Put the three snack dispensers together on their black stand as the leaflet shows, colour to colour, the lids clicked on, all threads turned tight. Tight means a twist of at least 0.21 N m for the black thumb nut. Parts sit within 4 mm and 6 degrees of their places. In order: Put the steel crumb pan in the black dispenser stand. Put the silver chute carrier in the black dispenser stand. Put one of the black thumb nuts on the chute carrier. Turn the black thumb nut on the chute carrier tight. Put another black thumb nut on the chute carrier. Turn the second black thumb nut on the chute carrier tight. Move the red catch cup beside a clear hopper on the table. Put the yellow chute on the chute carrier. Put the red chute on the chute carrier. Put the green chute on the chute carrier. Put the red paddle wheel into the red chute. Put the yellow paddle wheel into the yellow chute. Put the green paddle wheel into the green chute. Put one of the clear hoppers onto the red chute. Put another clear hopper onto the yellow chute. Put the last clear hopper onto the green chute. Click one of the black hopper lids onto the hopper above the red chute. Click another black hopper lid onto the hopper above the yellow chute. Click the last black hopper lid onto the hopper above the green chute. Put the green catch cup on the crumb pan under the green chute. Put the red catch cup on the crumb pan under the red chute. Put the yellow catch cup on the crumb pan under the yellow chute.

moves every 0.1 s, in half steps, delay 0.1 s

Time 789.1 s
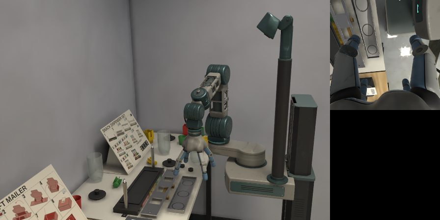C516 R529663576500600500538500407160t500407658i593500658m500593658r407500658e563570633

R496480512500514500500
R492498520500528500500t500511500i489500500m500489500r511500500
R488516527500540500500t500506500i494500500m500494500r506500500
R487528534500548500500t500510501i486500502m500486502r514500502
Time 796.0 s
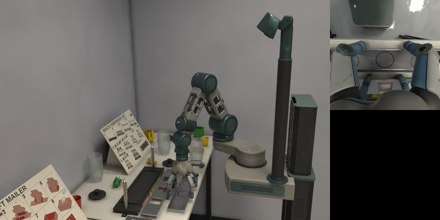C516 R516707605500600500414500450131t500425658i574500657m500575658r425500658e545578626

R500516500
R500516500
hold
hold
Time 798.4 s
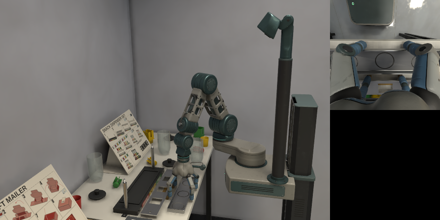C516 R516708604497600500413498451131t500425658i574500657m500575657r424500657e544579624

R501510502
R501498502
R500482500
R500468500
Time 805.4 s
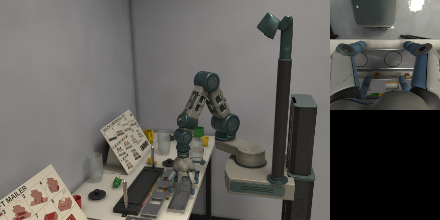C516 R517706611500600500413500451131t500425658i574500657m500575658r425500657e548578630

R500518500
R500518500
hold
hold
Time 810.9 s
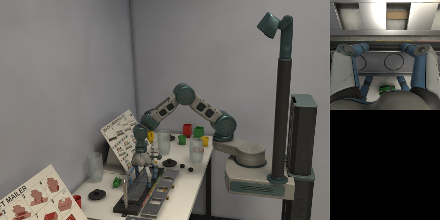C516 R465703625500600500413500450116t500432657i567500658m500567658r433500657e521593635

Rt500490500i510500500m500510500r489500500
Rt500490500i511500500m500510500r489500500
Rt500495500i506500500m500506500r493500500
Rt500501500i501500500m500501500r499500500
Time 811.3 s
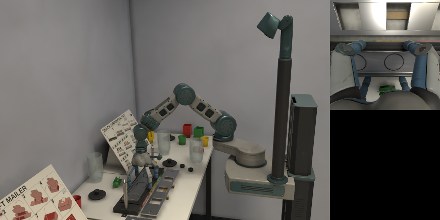C516 R465703625500600500413499450136t500422657i577500658m500577658r423500658e521593635

R500492500t500502500
R500484500
R502472499
R505462496
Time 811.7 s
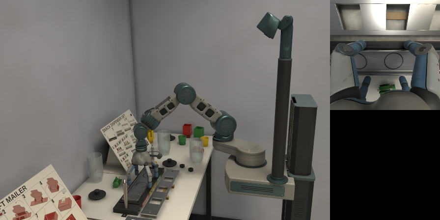C516 R465701625499600500413499450134t500423657i577500658m500577658r423500658e522593636

R516460486
R532464472
R552472454
R566482441
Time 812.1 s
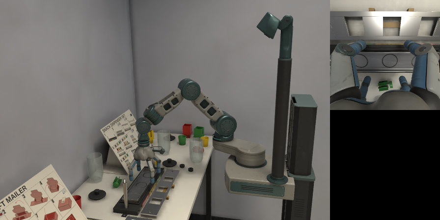C516 R472692619499600500413499451134t500423657i577500658m500577658r423500658e529586634

R572498434
R571512437
R559524450
R542532464499498498500
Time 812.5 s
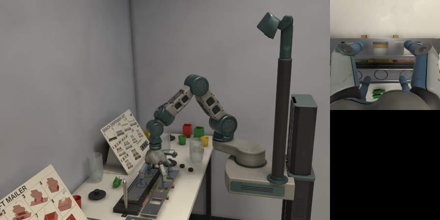C516 R485693608499600500413499451134t500423657i577500658m500577658r423500658e536582630

R522536479
R507534491
R502522499
hold
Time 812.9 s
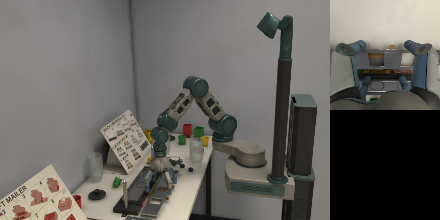C516 R489701604500600500413500450134t500423657i577500658m500577658r423500658e535583626

hold
hold
R498510501t500503500i496500500m500496500r504500500
R497520499502502499500t500507501i490500501m500490501r511500501
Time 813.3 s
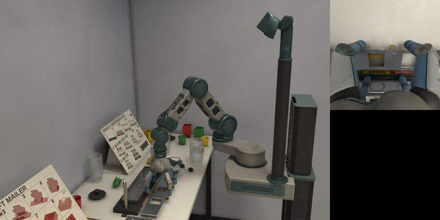C516 R489702604500600500413499450133t500424657i576500658m500576658r424500658e534584626

R497526499t500503500i497500500m500497500r503500500
R498526501500500500500t500510501i487500501m500487501r514500501
R501524502t500499499i502500499m500503499r497500499
R503530501i503500499
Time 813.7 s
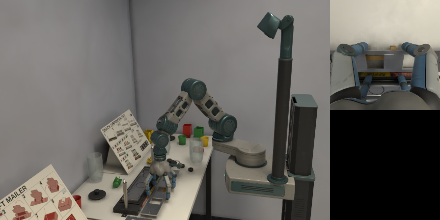C516 R489705604497600500413498450119t500432658i567500658m500570658r430500657e532585624

R503530501t500495499m500505499r495500500
hold
Rm500506500r495500501
Rr494500501
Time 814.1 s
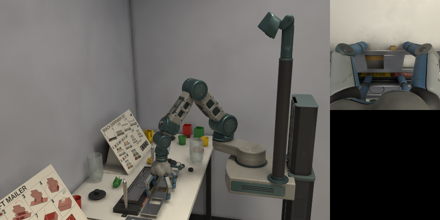C516 R489706604495600501413496451123t500427657i572500657m500570657r430500657e532585624

R501522502m500507501
R501510502m500508501r493500501
R501494502r493500501
R499480503
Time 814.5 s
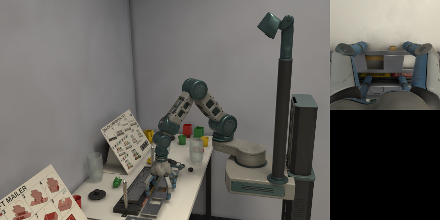C516 R489705604497600501413498450130t500427657i572500657m500576657r425500658e533585624

R501470502m500501500r499500500
R502476499m500497500r503500500
Rm500496500r504500500
Rm500496500
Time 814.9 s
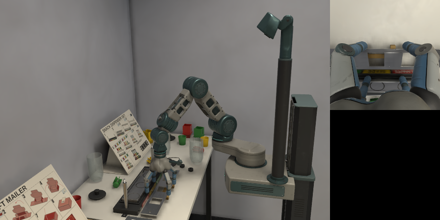C516 R489701604499600500413500450130t500427657i572500657m500576657r424500658e534583626

hold
R502500499
R513504493
R525506487
R538508480e517500494
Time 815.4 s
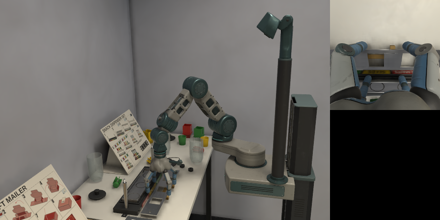C516 R491701603500600500413500450127t500427657i572500657m500573657r426500658e535583625

R543510478
R543512478
R539514478
R528518484
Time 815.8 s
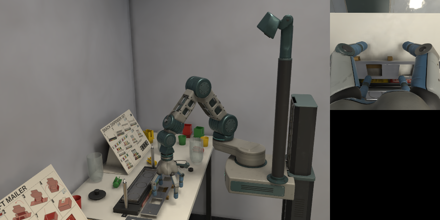C516 R499703599500600500413500451127t500427657i572500657m500573657r426500658e538582623

R516518492
R512512498
R511506496
R511500496
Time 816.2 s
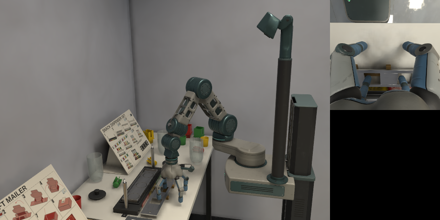C516 R503706597500600500413500450127t500427657i572500657m500573657r426500658e538583621

R511500496
R512500498
R512498498
R501488502
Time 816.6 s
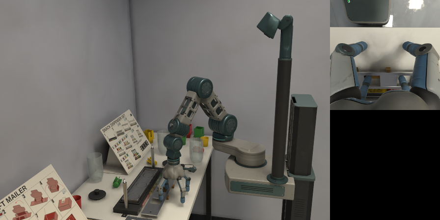C516 R506706596500600500413500450127t500427657i572500657m500574657r426500658e540582621

R486476507r502500500
R467478516r501500500
R457486522
R452492525
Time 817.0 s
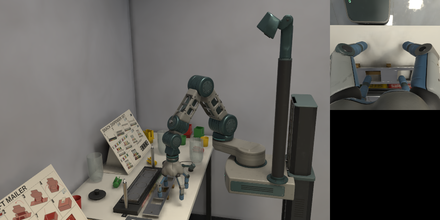C516 R503703597500600500413500450127t500427657i572500657m500573657r427500658e540581623

R452492525
R459494521
R469496515500502500500
R484498508
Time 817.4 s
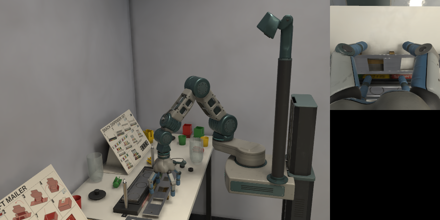C516 R492701603500600500413500450127t500427657i572500657m500573657r427500658e535583626

hold
hold
hold
R498508501
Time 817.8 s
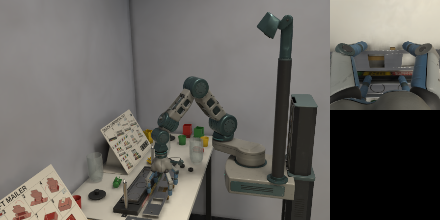C516 R491701603500600500413500451127t500427657i572500657m500573657r427500658e535583626

R498518501
R498520501
R498518501
R500514500
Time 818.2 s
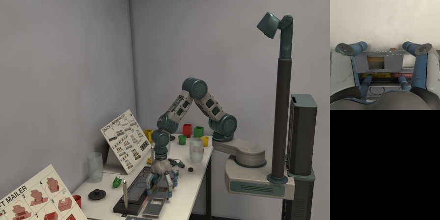C516 R490704604500600500413500451127t500427657i572500657m500573657r427500658e533585625

R500512500
R504506499
R508502497
R510500499
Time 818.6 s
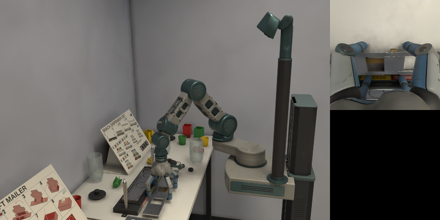C516 R491706603500600500413500451127t500427657i572500657m500573657r427500658e532586624

R510500499
hold
hold
R494502502
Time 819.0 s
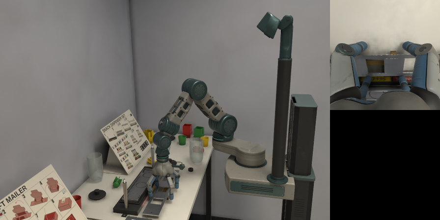C516 R492706603500600500413500451127t500427657i572500657m500574657r426500657e533585624

R489502504r502500500
R491502503
R496502499
R497504499
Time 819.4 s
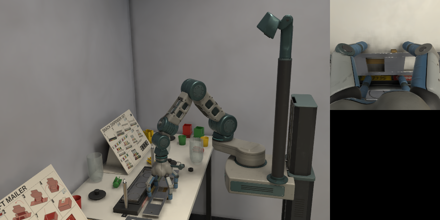C516 R491706604500600500413500451127t500427657i572500657m500573657r427500657e532586624

R500508500
R500510500
R501510502
R500506500
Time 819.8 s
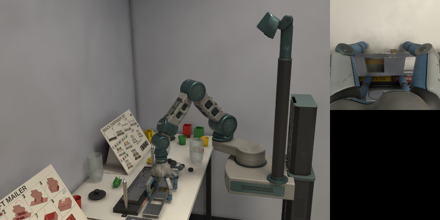C516 R490708604500600500413500451127t500427657i572500657m500573657r426500657e531586624

hold
hold
Rt500506500i494500500m500495500
Rr501500500
Rt500506500m500495500
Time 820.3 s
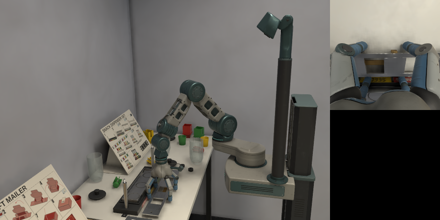C516 R490709604500600500413500451122t500430657i570500657m500571657r427500657e530587624

Rt500506500i494500500m500501500
Rt500506500i494500500
Rt500506500i494500500
Rt500506500i495500500
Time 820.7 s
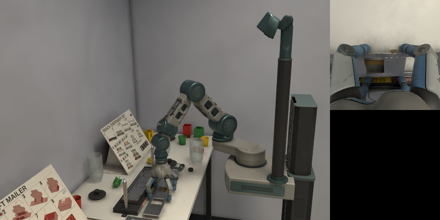C516 R490709604500600500413500451115t500437657i564500657m500571657r427500657e530587624

Rt500505500i495500500
Rt500505500i499500500
Rt500505500i492500500m500491501r510500501
Rt500515498i477500497m500474499r527500500
